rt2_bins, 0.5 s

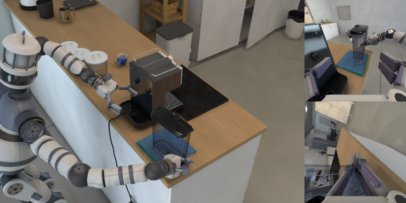R 513 -629 58, 87 14 -47, -39 -38 -84, 0. L 429 -305 190, 40 -87 -29, -91 -41 -1, 120. Camera -193 -1360 1223, 44 63 -64, 82 -57 1

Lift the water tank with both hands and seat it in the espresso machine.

0 123 163 129 128 128 129 255 128 128 128 128 128 128 0
